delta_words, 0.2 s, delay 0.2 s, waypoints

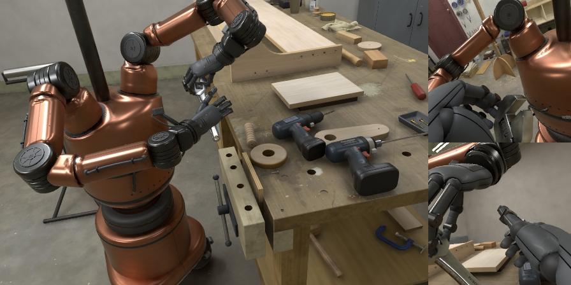R -52 434 850, 9 29 95, 90 -43 4, 0, tips 54 80 67, 20 68 88, 4 71 93, -11 66 89. L -83 388 912, -21 89 40, 93 6 36, 44, tips 12 -12 104, 19 -69 105, 4 -68 105, -11 -62 102. Camera 1519, -6 54 84, 99 10 0

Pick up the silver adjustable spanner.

R left 3 down 22 away 35 tipnear 1i499489494m500488494r501488494 L right 1 near 1 tipaway 0 close 14t506457483i498529493m499513496r500504499
